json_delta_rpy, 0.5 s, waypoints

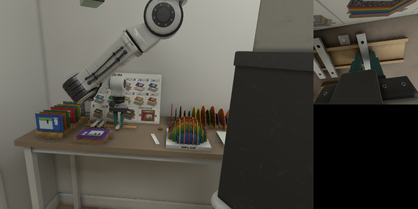R 757 3 -6, 0 0 -100, -50 -86 0, 23. Base. Camera -217 330 372, 84 -49 -25, -49 -87 4

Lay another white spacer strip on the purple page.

{"arm": {"position": {"x": 0.3, "y": 0.1, "z": 6.3}, "grip": 0.11}}
